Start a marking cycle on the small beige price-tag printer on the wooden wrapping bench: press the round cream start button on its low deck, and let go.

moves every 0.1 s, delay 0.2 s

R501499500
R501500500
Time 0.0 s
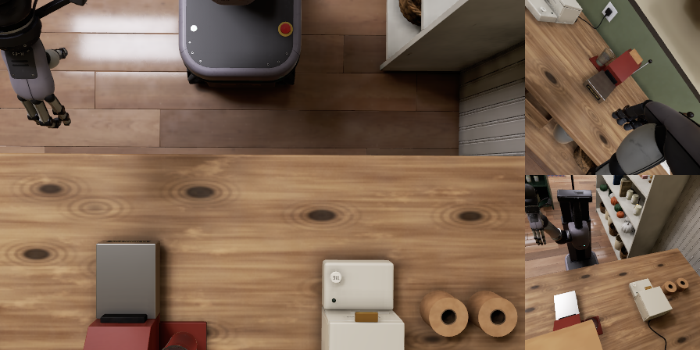C592 R432679278500600500499500400081t513490603i518589604m503590605r489590602e426700337

Re494499502
Re488498504
Re483496506
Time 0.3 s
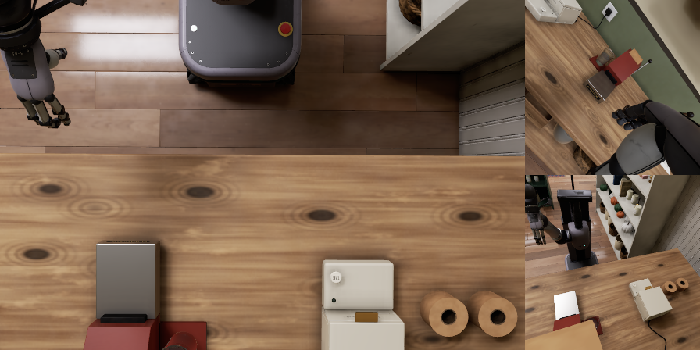C592 R432679278500600500499500400081t513490603i518589604m503590605r489590602e426700337

Re479494507
Re476493507
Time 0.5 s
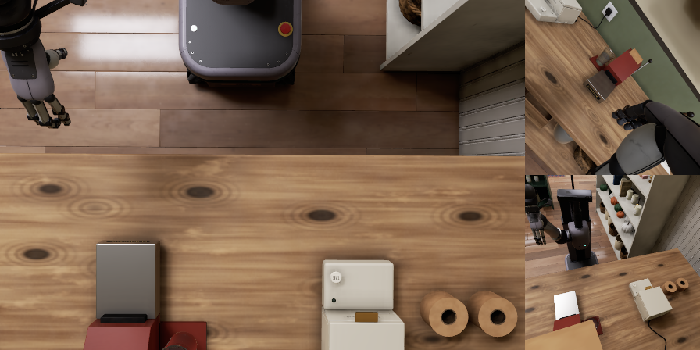C592 R432679278500600500499500400081t513490603i518589604m503590605r489590602e423699338

Re474492507
Re474491507
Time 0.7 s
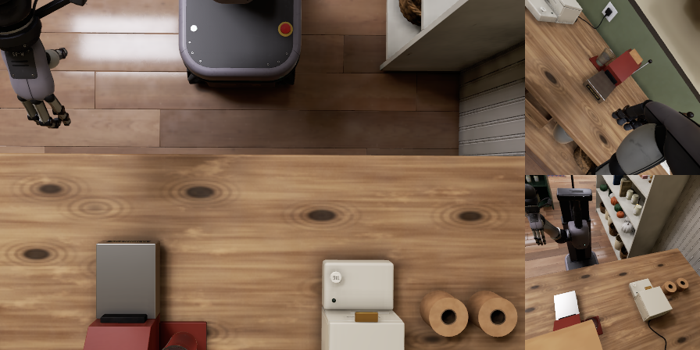C592 R432679278500600500499500400081t513490603i518589604m503590605r489590602e420698339

Re474490508
R501500501e474489508
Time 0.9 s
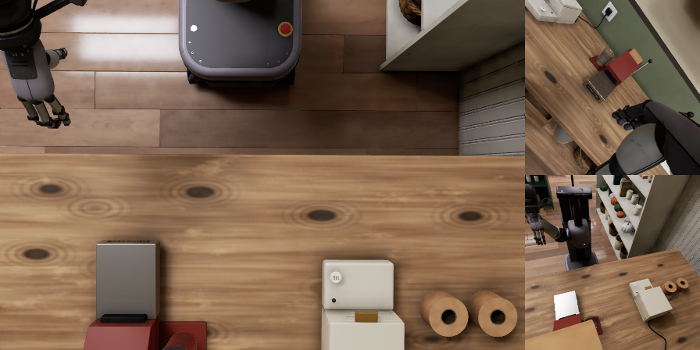C592 R432679278500600500499500400081t513490603i518589604m503590605r489590602e416697340

Re475489507
Re476489506
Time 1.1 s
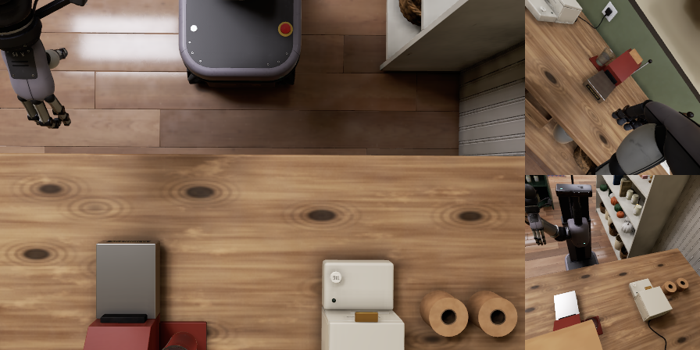C592 R432679278500600500499500400081t513490603i518589604m503590605r489590602e412695341

Re478488505
Re479488505
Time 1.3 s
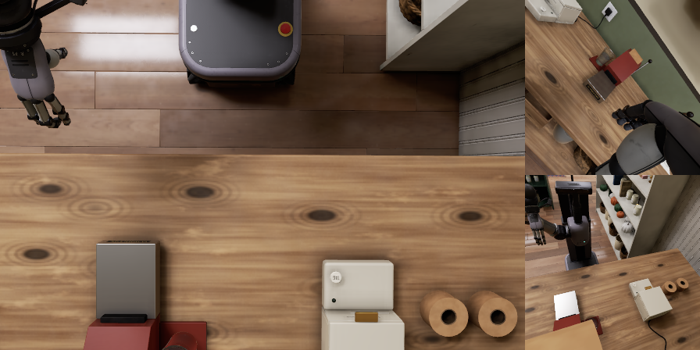C592 R432679278500600500499500400081t513490603i518589604m503590605r489590602e408693342

Re480488505
Re482488505
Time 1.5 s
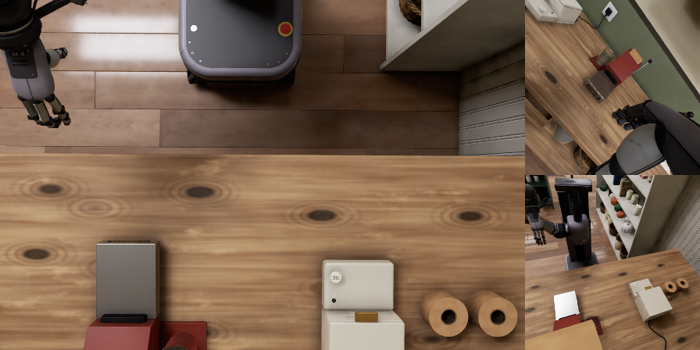C592 R432679278500600500499500400081t513490603i518589604m503590605r489590602e404691343

Re483488504
Re484488504
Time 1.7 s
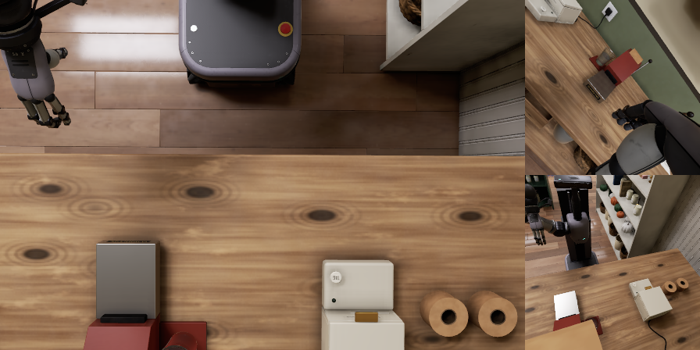C592 R432679278500600500499500400081t513490603i518589604m503590605r489590602e401689344

Re485488504
Re486488503
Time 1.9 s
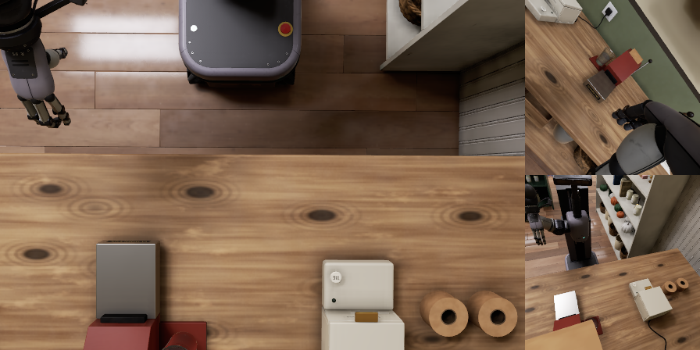C592 R432679278500600500499500400081t513490603i518589604m503590605r489590602e399687345

Re488489503
R501499500e490491502
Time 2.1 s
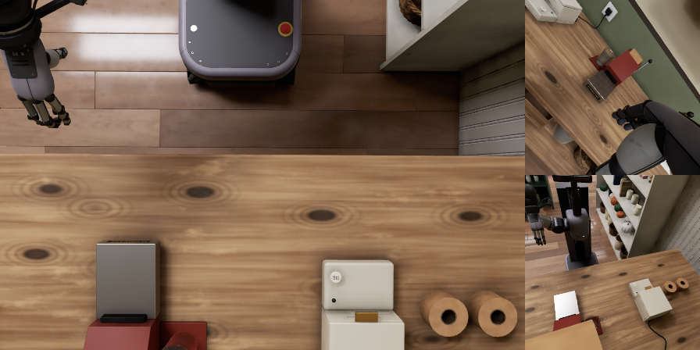C592 R432679278500600500499500400081t513490603i518589604m503590605r489590602e396685345

Re493493502
Re495495501
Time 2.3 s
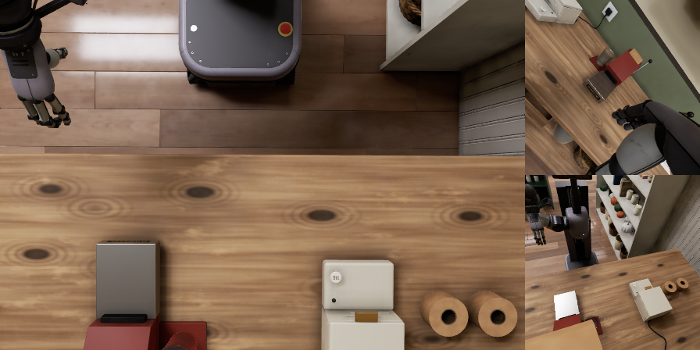C592 R432679278500600500499500400081t513490603i518589604m503590605r489590602e395683346

hold
hold
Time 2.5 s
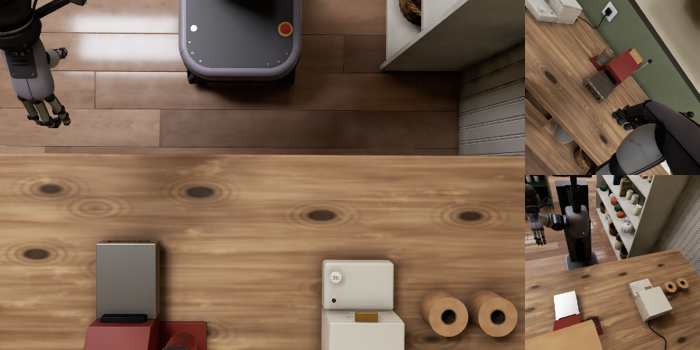C592 R432679278500600500499500400081t513490603i518589604m503590605r489590602e394683346

hold
hold
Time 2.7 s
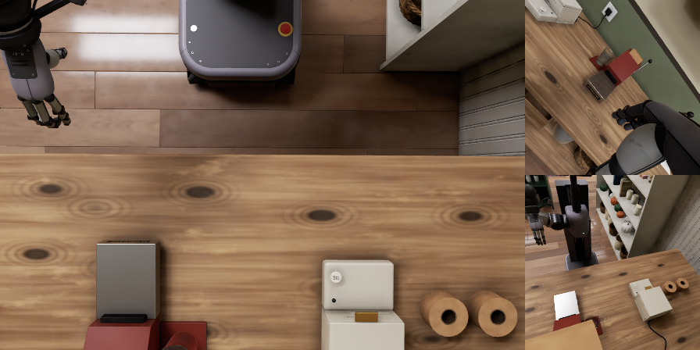C592 R432679278500600500499500400081t513490603i518589604m503590605r489590602e393682346

Rt501500500i500501500
Rt520513502i501508497m500504499r500501500
Rt544538495i502516491m500514497r499508497
Rt550563479i504529480m500530489r498517492
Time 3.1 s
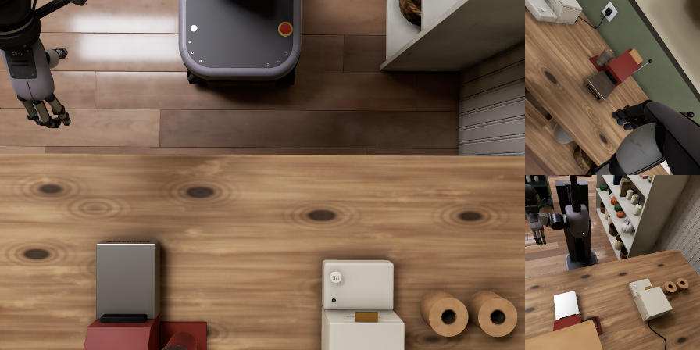C592 R432679278500600500499500400081t516491604i518590604m503590605r489590602e393682346

Rt527576463i504527479m500529487r497521488
Rt497565463i503517485m500521487r497522485
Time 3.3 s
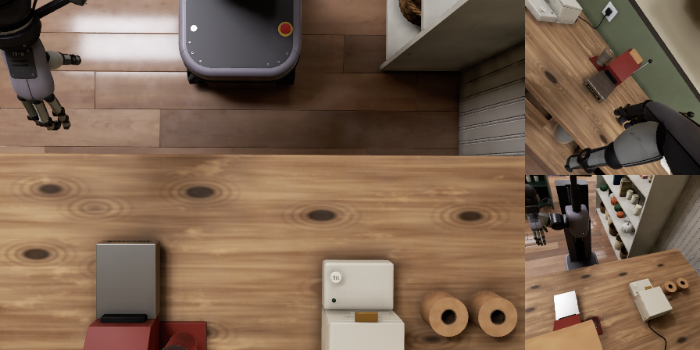C592 R432679278500600500499500400071t554520600i519603598m503604602r489597600e393682346

Rt484540476r498512491
Rt488517489i500499500m501506494r499508493
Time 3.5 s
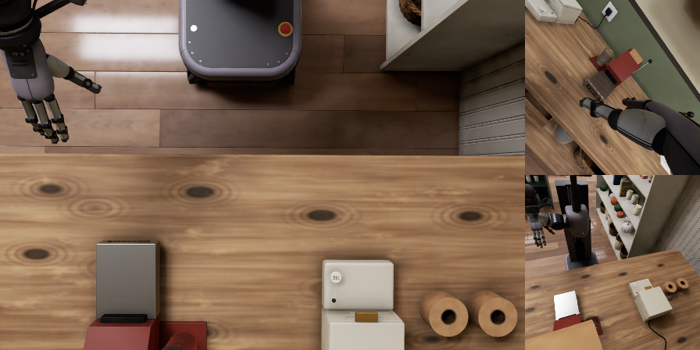C592 R432679278500600500499500400040t564567574i522618584m503622593r487612591e393682346

Rt492503500i496488511m500493505r499502498
Rt494489508i492463522m500456517r500480512
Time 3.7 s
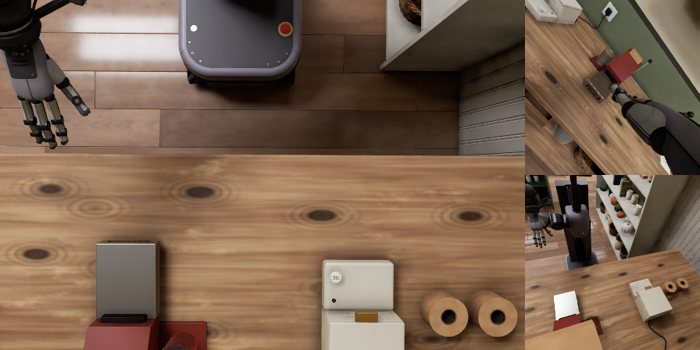C592 R432679278500600500499500400026t553583564i522618585m503625589r486617586e393682346

Rt487476511i492438519m500421500r503436510
Rt478465505i496438510m501424471r506418480
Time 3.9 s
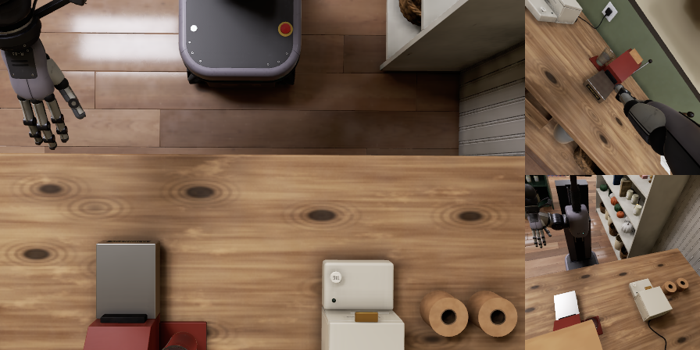C592 R432679278500600500499500400015t549582567i518605596m503614598r485615588e393682346

Rt474464496i499461500m502453458r506438458
Rt480474493m502485470
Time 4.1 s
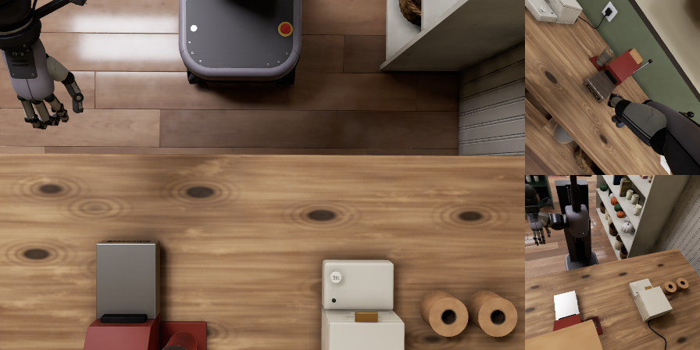C592 R432679278500600500499500400000t539564575i513560608m503552593r488559596e393682346

Rt489486496i500496499
Rt495495498i500497499m500499496r500500494
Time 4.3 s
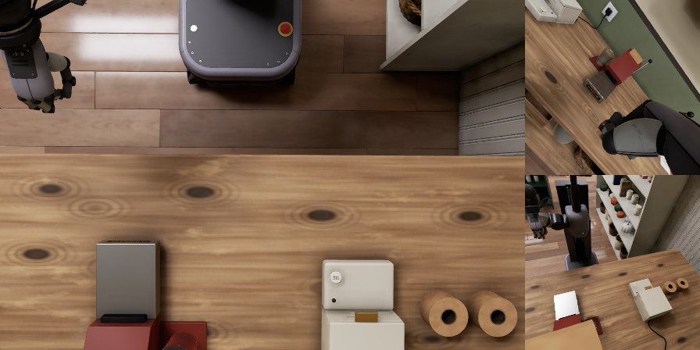C592 R432679278500600500499500400000t525544570i514544606m505537566r492534561e393682346

R503499499t499499499
R506498497499500500500t499499499m500500499
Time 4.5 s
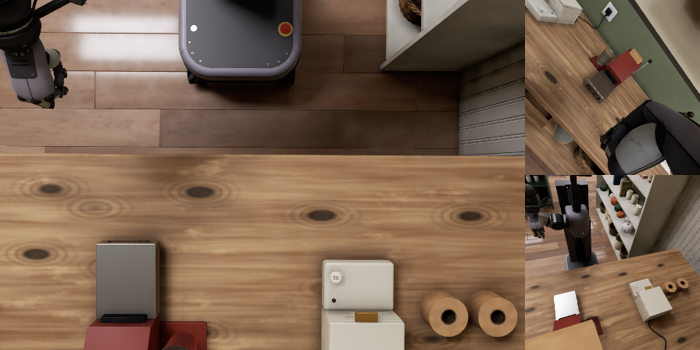C592 R432679278500600500499500400000t520539569i514543605m505537563r492534557e393682346

R513497491498500499500t499499499e503497490
R525497482497499498500t498499500e508496479
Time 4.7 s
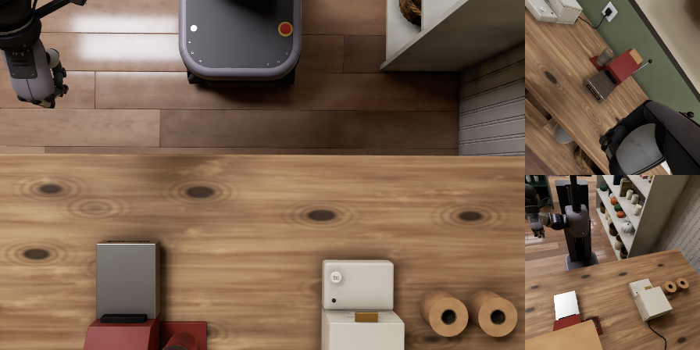C592 R432679278500600500499500400000t520538568i514540605m505537562r492534555e394682346

R538497471495498497500i500501500e514493472
R551498461494498496500t499500500e522488469
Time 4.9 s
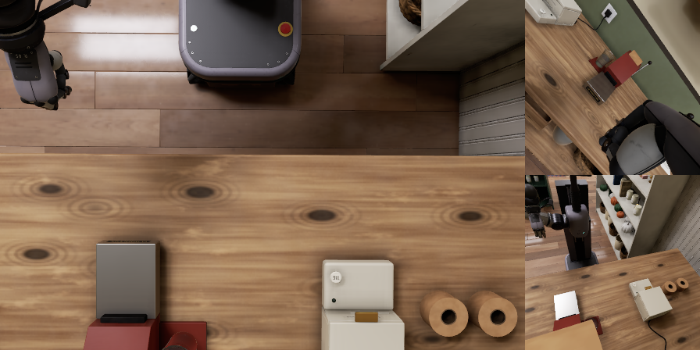C592 R435679276501600498500498400000t519537568i515539604m505537562r492534555e394681343

R560499456492498495500
R565500453492498495500i500501501
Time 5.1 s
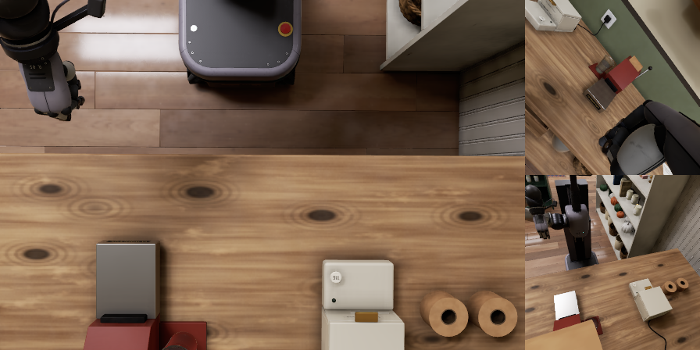C592 R442678270503600495501495400000t518537568i515539604m505537562r492534555e397680338

R567501452491497494500
R567502452491497494500
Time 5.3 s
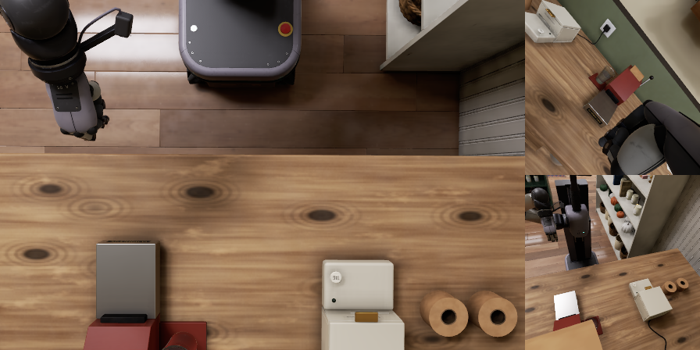C592 R452678262506599491502491400000t518537568i515539604m505537562r492534555e403677333

R568504452490497493500
R568505453490498493500
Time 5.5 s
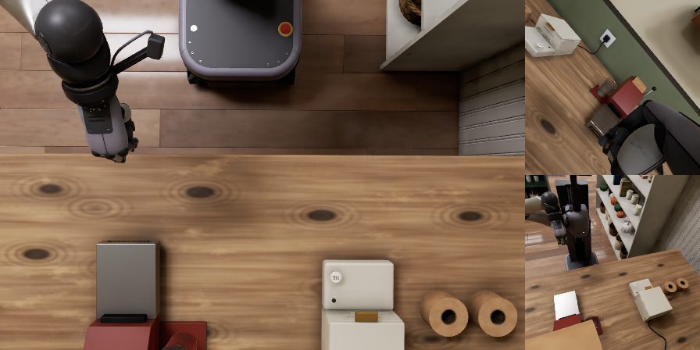C592 R463678254509599487503487401000t518537568i515540604m505537562r492534555e409674328

R568507453490498493500
R568508454490498493500
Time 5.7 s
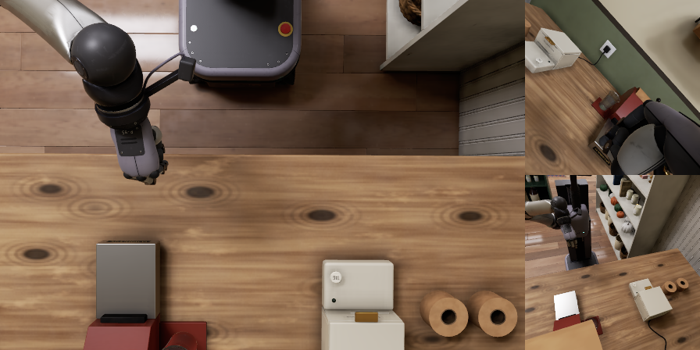C592 R474679246513598482504481402000t518537567i515540604m505537562r492534555e416673322

R569511454489497493500
R569514455489497493500
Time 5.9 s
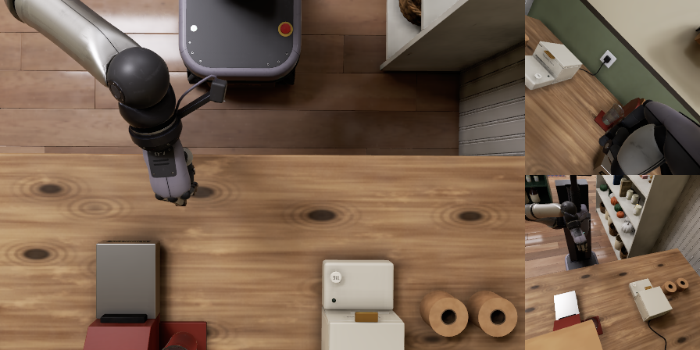C592 R484680238516596477504476403000t518537567i515540604m505537562r492534555e423672317

R568517455489497493500
R567521456489497493500
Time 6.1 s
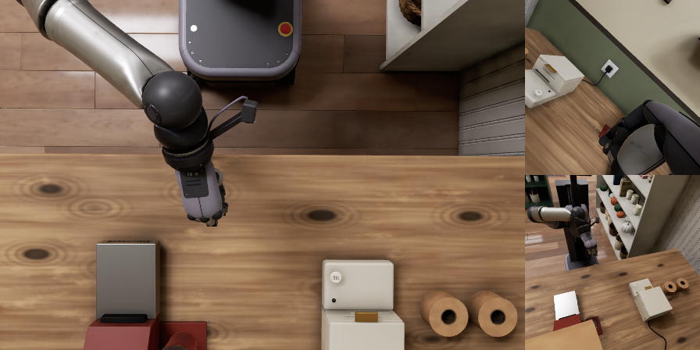C592 R496682231520594472505471404000t518537567i515540604m505537562r492534555e432673312

R565527457489498493500
R563533459489498493500
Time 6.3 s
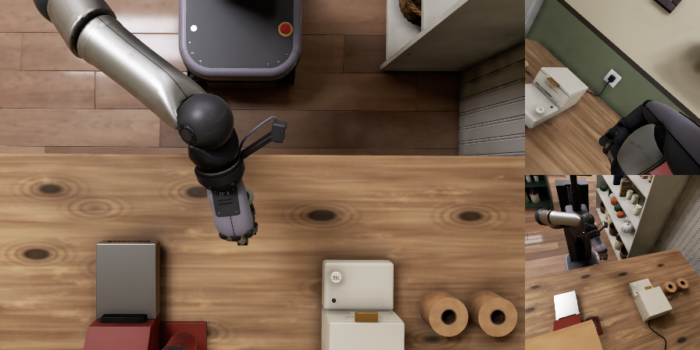C592 R506685223524591468505465406000t518537567i515540604m505537562r492534555e440676308

R559540461489497493500
R554546463489497494500
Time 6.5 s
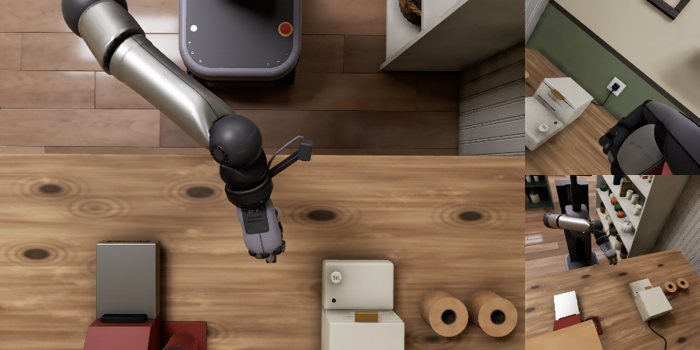C592 R517690216528589463505460408000t518537567i515540604m505537562r492534555e449680304

R547548467490497494500
R538547472492498495500
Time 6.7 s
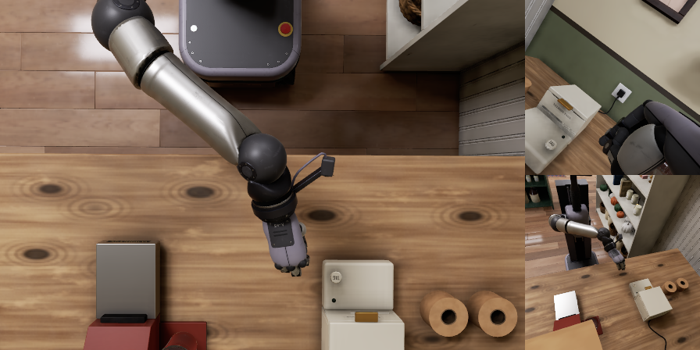C592 R526697210532585459505455411000t518537567i515540604m505537562r492534555e457686300

R529540479493498495500
R519529486
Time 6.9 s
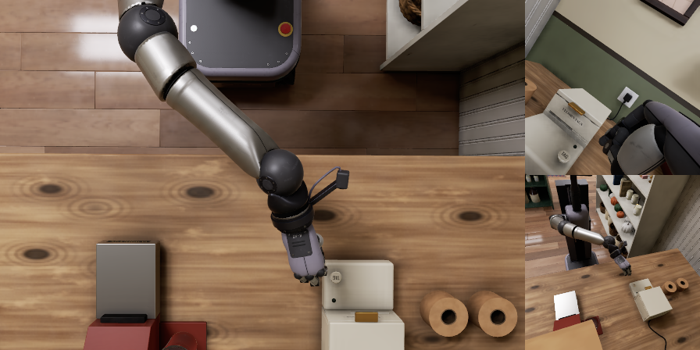C592 R533705204535582455505451413000t518537567i515540604m505537562r492534555e464692298

R511518492496499498500
hold
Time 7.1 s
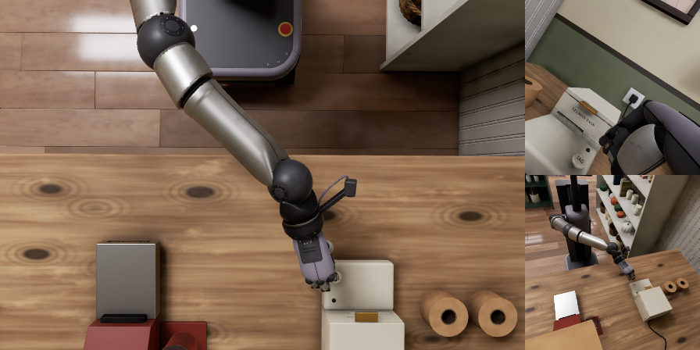C592 R537711201537580453504448415000t518537567i515540604m505537562r492534555e469697297

hold
hold
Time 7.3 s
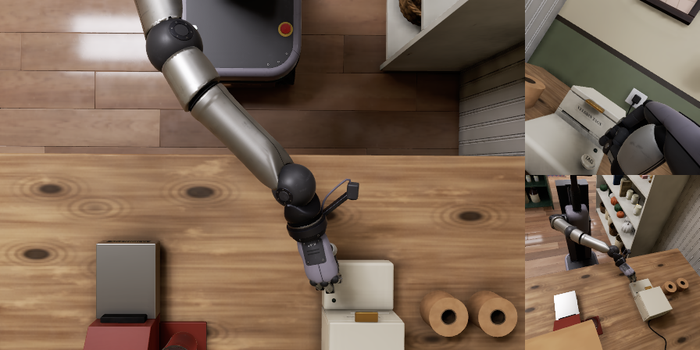C592 R538713200538579452504447415000t518537567i515540604m505537562r492534555e470699297

hold
hold
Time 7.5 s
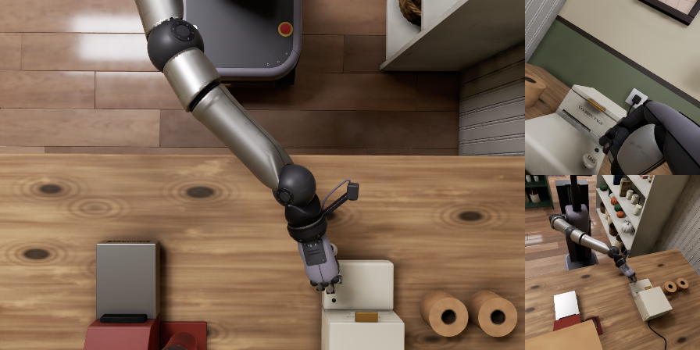C592 R538713200538579452504446416000t518537567i515540604m505537562r492534555e470699297

hold
hold
R500498501
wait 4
R500502501
R500504500
R500506499
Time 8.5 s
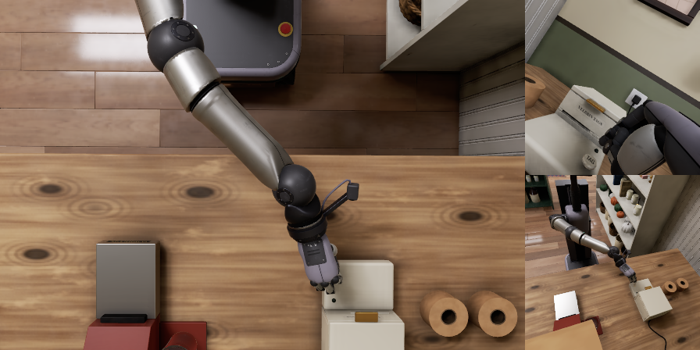C592 R538713200538579452504446416000t518537567i515540604m505537562r492534555e470699297

R500506498
R500507499
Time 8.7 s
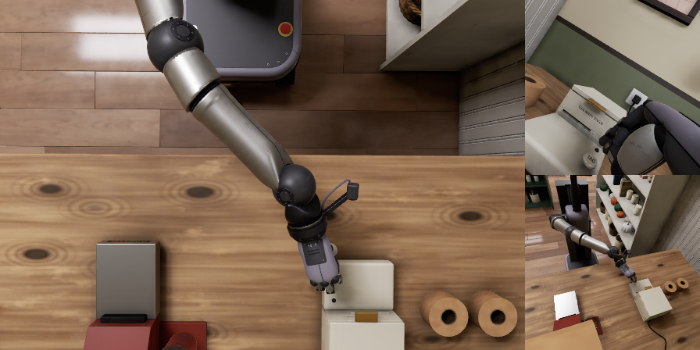C592 R538714200538579452504446416000t518537567i515540604m505537562r492534555e470699297

R500507499
R500507499
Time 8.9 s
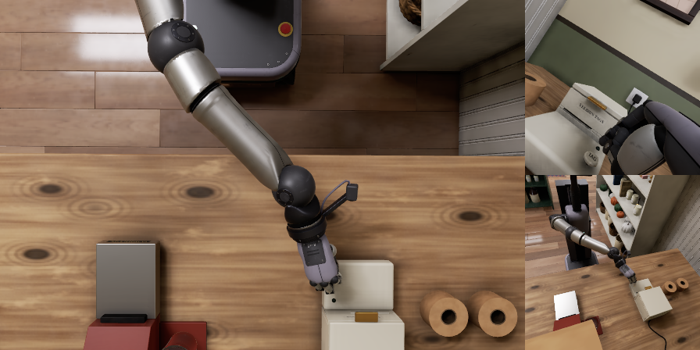C592 R538715199538579452504446416000t518537567i515540604m505537562r492534555e470700297

R500506499
R501506500
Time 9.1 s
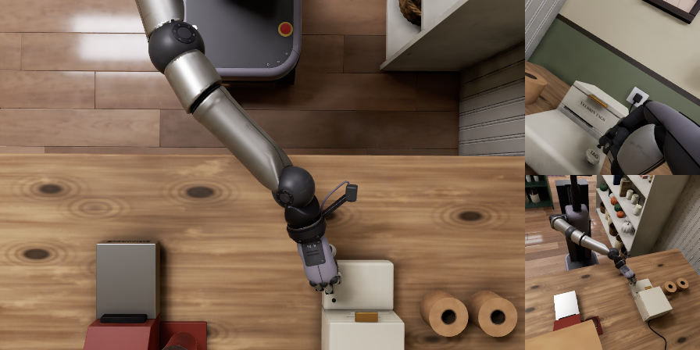C592 R538716199538579452504446416000t518537567i515540604m505537562r492534555e470701297

R501506500
R501507501
